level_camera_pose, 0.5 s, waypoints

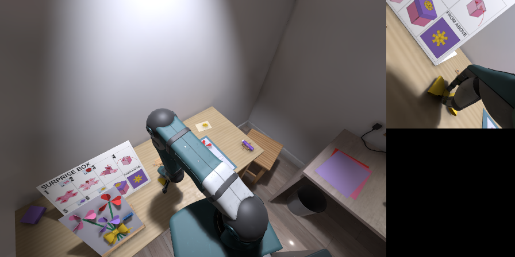R -167 942 382, 4 100 4, -74 0 67, 7, tips 15 32 124, 16 63 126, 7 44 66. Base. Camera 962, 0 78 63, 100 0 0
R458736346504600504426500567007t500500500i500500500m500500500 B500500500

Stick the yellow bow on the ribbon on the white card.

R473725348508599511427498568000t501510497i501491498m500500497
